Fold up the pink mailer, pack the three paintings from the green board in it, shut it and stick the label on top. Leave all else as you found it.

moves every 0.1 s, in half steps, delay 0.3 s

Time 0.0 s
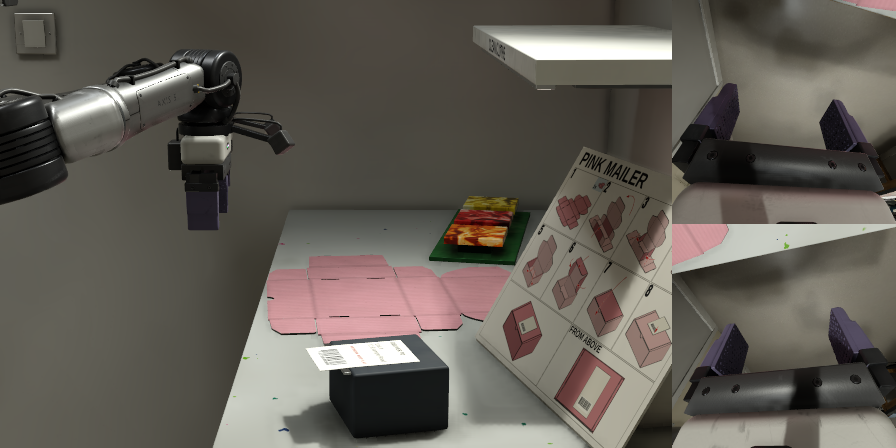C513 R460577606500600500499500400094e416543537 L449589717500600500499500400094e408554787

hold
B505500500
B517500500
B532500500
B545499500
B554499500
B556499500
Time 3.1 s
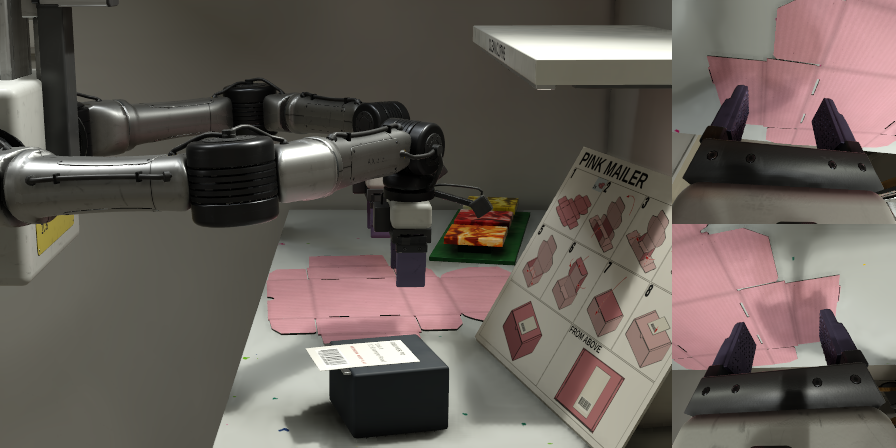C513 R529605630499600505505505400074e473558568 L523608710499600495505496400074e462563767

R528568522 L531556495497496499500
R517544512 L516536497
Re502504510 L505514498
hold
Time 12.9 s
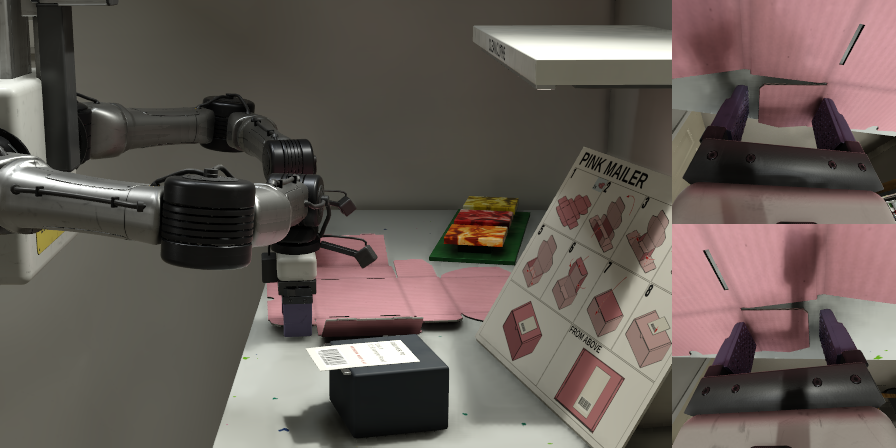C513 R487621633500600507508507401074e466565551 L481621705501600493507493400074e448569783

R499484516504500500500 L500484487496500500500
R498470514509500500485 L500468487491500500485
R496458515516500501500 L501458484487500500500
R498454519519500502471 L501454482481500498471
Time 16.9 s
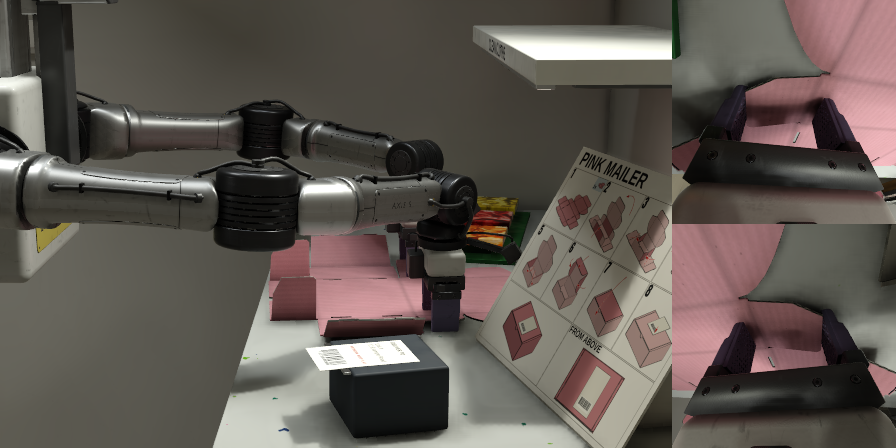C513 R538621639500600507507507401076e477568583 L533621705500600493507493401075e468570758

R497458528521498502500 L501456473478500499500
R497462537522500501500 L503460463478500499500
R495476551519500502500 L503476448482502499500
R494492560513500500500 L502492437488502499500e513502474
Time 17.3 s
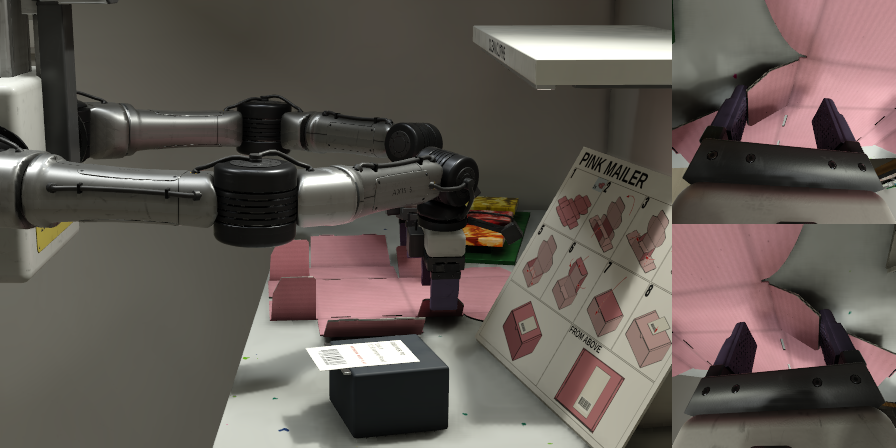C513 R538612643499598518508518402068e477566581 L533612702502598482507482402072e468568759

R494514560509500500500e504506538 L503514439491500500500e515504471
R495532553 L503530448e513518470
R497542537503500501500 L502542466497500499500e508524479
R498546519 L502546479e503522488
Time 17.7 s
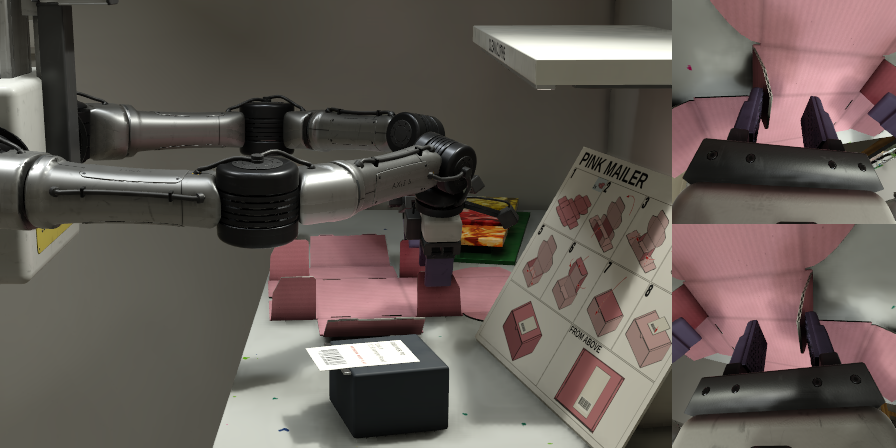C513 R537609655498595530507530405046e477566586 L534609689502595470506470405046e470568754

R499534507 L500534491
R499514503500500500534 L499516498500500500474
R497468503497498497500 L500484515503500501500
R493434503492494497500 L502460534504500500460
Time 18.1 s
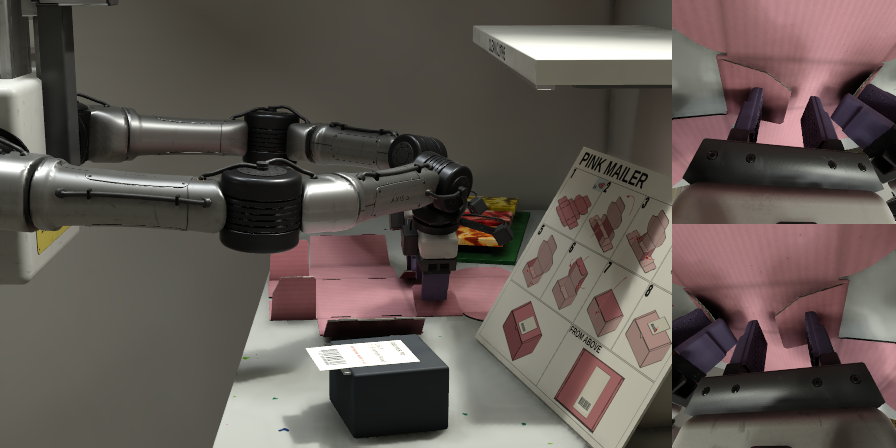C513 R537617661498595531507531405046e477570591 L535617684502595469506469405045e471572751

R483438506489486496500 L513446543506500499460
R472468506487476495500 L521450541509500500460
R466490502486470493500 L527458534510500498461
R463498501486468493500 L528468529509500496500
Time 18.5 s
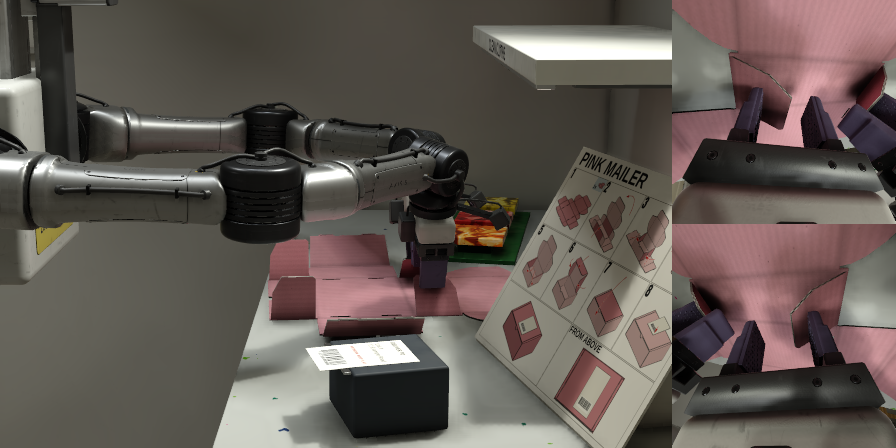C513 R535608661498596526513526404060e478565591 L536611689502596472506472404039e471569753

R461504502486466493500 L533478524509498491500
R459506507489466494500e501490497 L534486522512498488500
R457514513489466494500e501492502 L532494518510500484500
R455522518489464494500e501500508 L530502513509500481500
